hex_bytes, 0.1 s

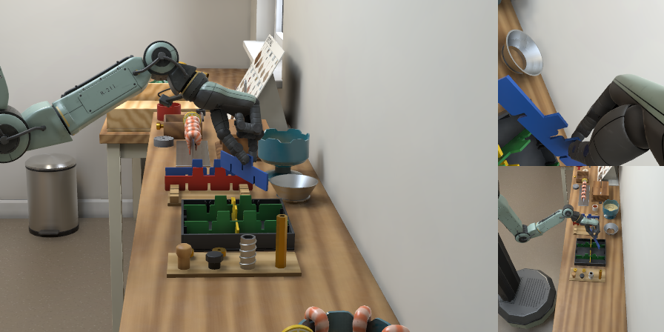R 7 438 1642, 33 86 -40, 91 -17 38, 0, tips 19 46 148, 22 63 150, 8 54 76, -14 51 68. Camera 591, 0 27 96, 100 -2 0

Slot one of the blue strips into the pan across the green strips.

7A88138428757E28D0FFF800800800800800800800800800800800800
